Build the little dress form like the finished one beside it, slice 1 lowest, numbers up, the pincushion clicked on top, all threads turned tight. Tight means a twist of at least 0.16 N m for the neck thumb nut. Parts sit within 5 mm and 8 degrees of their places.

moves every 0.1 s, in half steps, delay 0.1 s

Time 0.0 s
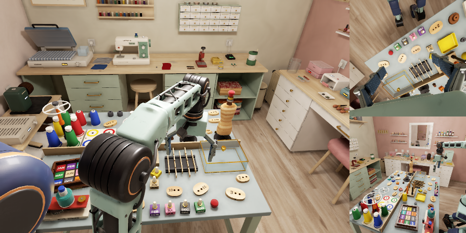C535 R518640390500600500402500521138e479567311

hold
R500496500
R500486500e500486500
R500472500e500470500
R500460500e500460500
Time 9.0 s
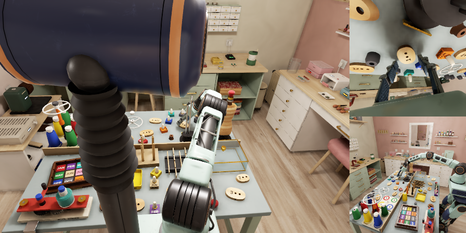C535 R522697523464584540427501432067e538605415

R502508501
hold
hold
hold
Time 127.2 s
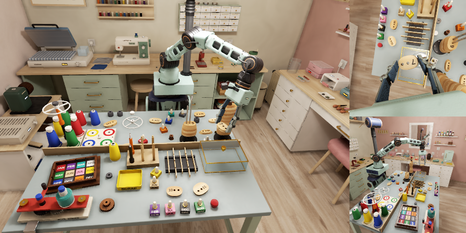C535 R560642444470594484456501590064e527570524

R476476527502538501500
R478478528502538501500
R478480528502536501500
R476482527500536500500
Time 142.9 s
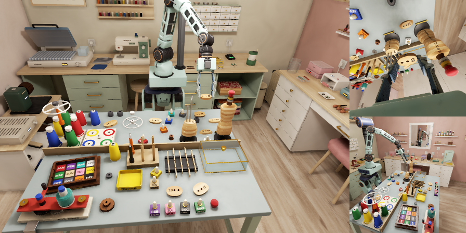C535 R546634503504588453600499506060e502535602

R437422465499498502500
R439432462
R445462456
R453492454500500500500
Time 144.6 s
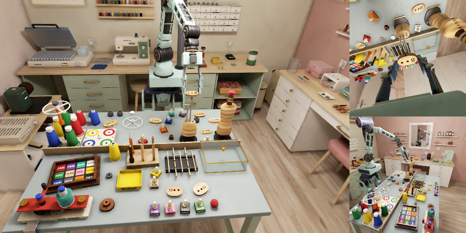C535 R527625489504588453600500509060e497535601

R498524499
R500522500
R500518500
R500512500
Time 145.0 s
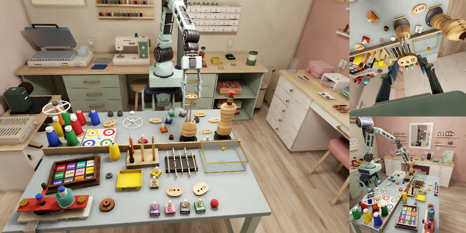C535 R526630489504588453600500509060e498535599

R500506500
R502502501
hold
R502504504
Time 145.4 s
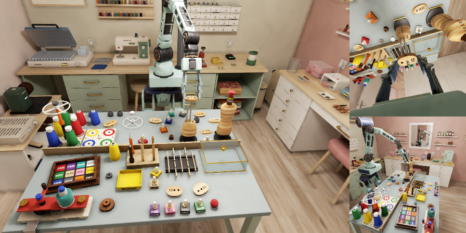C535 R526632489504588453600500509060e498535599

R503502502
R502500504
R501502503
R500504500
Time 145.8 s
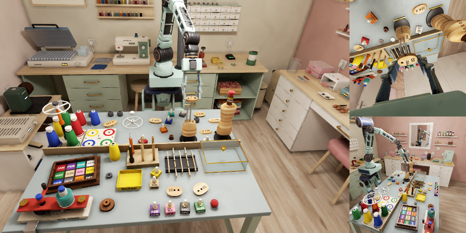C535 R527632489504588453600500509060e498535599

hold
hold
hold
R500518500
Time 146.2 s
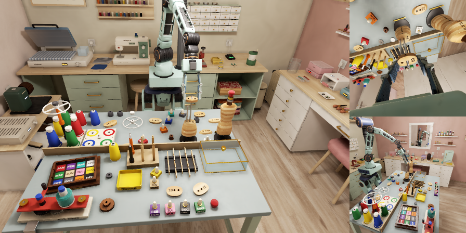C535 R527633489504588453600500509060e498535598

R499536502500498500500
R500538500
R500530500
R499538502
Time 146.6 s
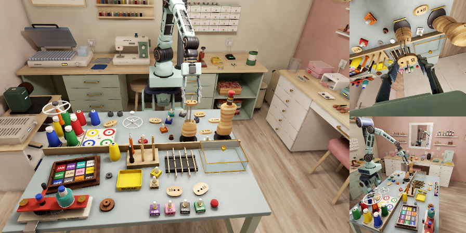C535 R527639489505588453600500510060e499536596

R500550500
R500572500
R500586500
R500582500
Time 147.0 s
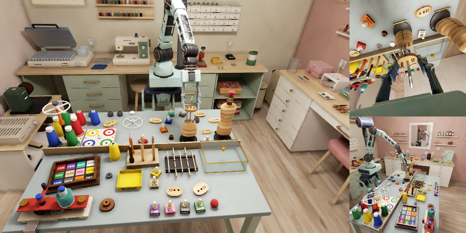C535 R527650489505588453600500509060e503538591

R500570500
R500546500
R499526502
R499510502
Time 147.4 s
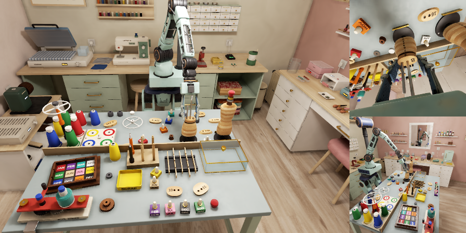C535 R527665489505588453600500510060e508542584

R500502500
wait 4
R501500498
hold
hold
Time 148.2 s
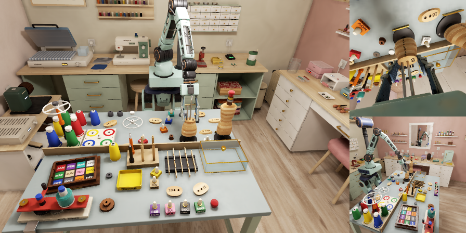C535 R527666489505588453600500510060e508543583

hold
R500502500500500500517
hold
hold
hold
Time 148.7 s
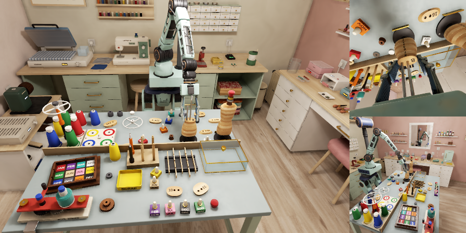C535 R527667489505588453600500510066e508543583

hold
hold
R499486506
R498464518
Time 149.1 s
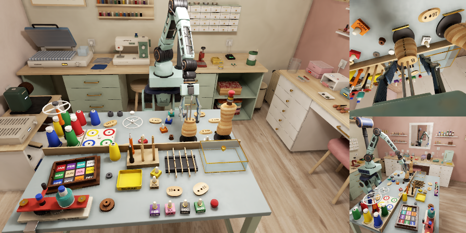C535 R527666489505588453600500510077e508543583

R480448525498500499500
R449444525496498500500
R421450517496496500500
R408462509496496500500
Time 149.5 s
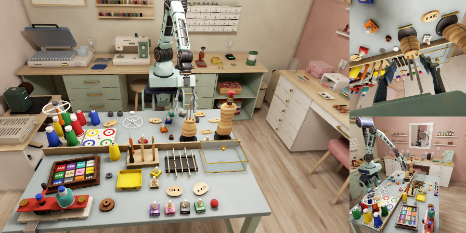C535 R519655494506587451599500511077e501538592

R399470503494496499500
R397472502493496500500
R396472501494496501500
R396474501496496500500
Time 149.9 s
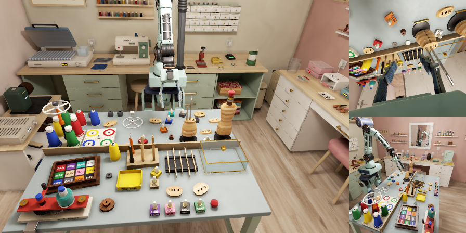C535 R497648495507585447599500513077e489534600

R394480500494496499500
R394488496493496500500
R399502489493496500500
R399518480493496500500
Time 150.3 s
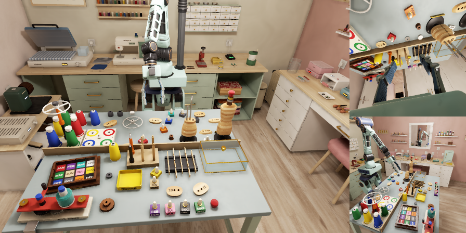C535 R474645495509582444599500516077e483534603

R406536472493496500500
R416554469494496501500
R430566466496496500500
R444574461496498500500
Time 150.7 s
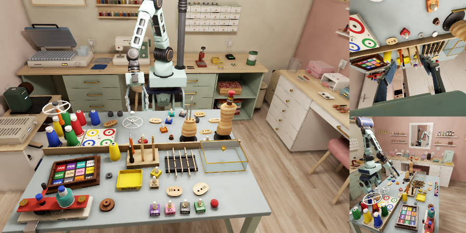C535 R454654489512580441598500519077e472537592

R453582459
R461588457497498501500
R469592455
R478592456497500501500e437570442
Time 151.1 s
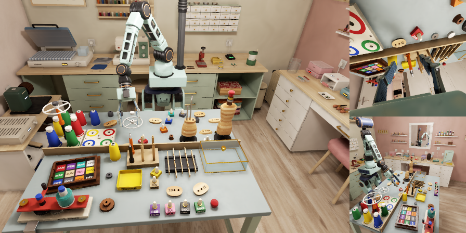C535 R444673480513579440598499521077e456549577

R484582462e448566451
R487562471
R493534481
R500516493499498502500
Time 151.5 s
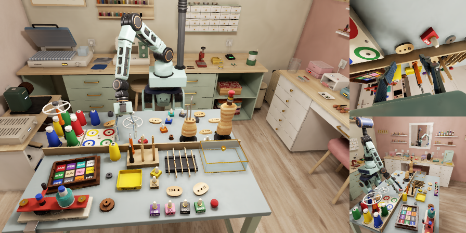C535 R441689473513578439598499521077e445562567

hold
hold
hold
R500516500
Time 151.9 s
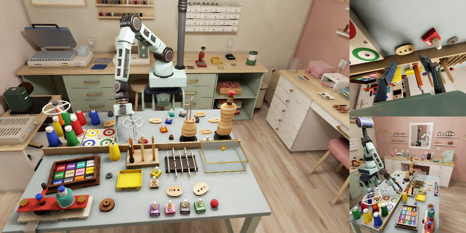C535 R441690472513578439598500522077e443564566

R500534500500502500500
R498542499
R500542500
R502532501
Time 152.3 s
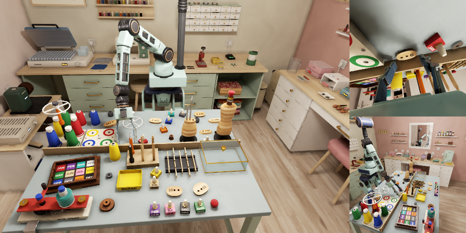C535 R440697472513578439598500521077e441568563

R500518500
R500508500
hold
R500500500
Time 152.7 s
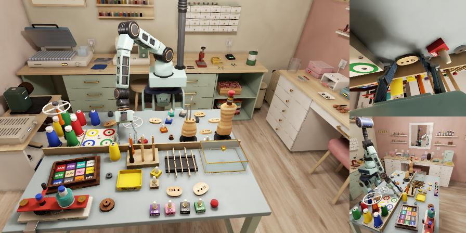C535 R441701472513578439598500521077e441571561

hold
R500500500500500500483
hold
hold
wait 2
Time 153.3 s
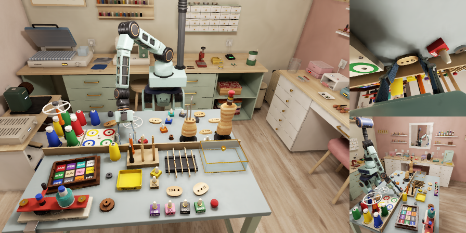C535 R441701472513578439598500521066e441571561

hold
R500496500500500500492
R502474501
R505448503
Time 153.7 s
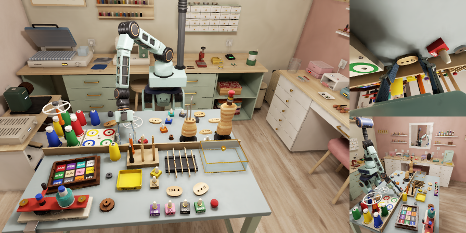C535 R441700472513578439598500521065e441571561

R519426512e514446542
R532414517e529436548
R541408521
R544408525500500500500
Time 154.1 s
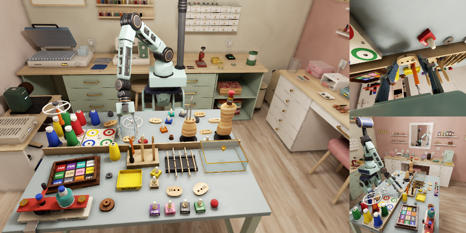C535 R444685474512578439598500520065e445560569

R544412525
R545410523500502500500
R545408523
R545410523
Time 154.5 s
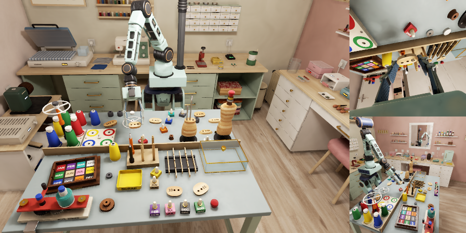C535 R454665479511578438598501519065e460545580

R545410523
R546408524501502498500
R549410523
R553412521
